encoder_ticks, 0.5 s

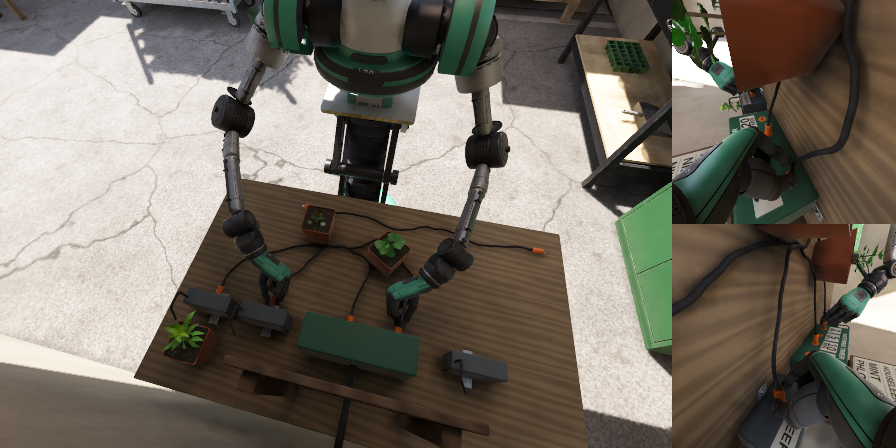R joints 39 32 -47 74 72 -40 -105, 615 -136 43, 75 -2 -66, -14 97 -19, 3, tips 17 35 124, 16 60 126, 7 45 62, -10 43 56, -22 42 51. L joints 21 27 -20 82 63 -44 -110, 598 193 47, 78 8 -62, -2 99 10, 0, tips 17 -36 125, 26 -52 126, 7 -45 62, -10 -43 56, -22 -42 51. Torso joints 342. Base. Camera 795 106 837, -48 -15 -86, -24 97 -3
2492,2412,1516,2894,2868,1599,852,3,17,35,124,16,60,126,7,45,62,-10,43,56,-22,42,51,2282,2355,1823,2986,2767,1550,800,0,17,-36,125,26,-52,126,7,-45,62,-10,-43,56,-22,-42,51,342,0,0,2048

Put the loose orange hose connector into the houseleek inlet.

2504,2403,1518,2875,2875,1595,841,0,16,54,117,20,40,118,7,45,63,-10,43,56,-21,41,51,2280,2357,1822,2988,2769,1546,801,0,17,-54,119,20,-36,120,7,-44,63,-10,-43,56,-21,-42,51,342,0,0,2048
